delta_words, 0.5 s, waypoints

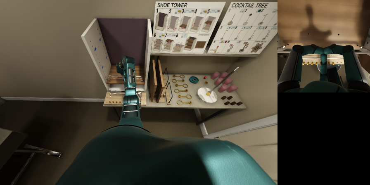R -122 594 576, 2 97 23, 87 10 -49, 2, tips 0 -8 136, 6 4 136, -11 7 136. Base. Head -23 56. Camera 771, 0 83 56, 100 0 0

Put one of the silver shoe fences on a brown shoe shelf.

R left 1 down 10 tipaway 0 close 2t500502498i496498496m505497497 B500500500
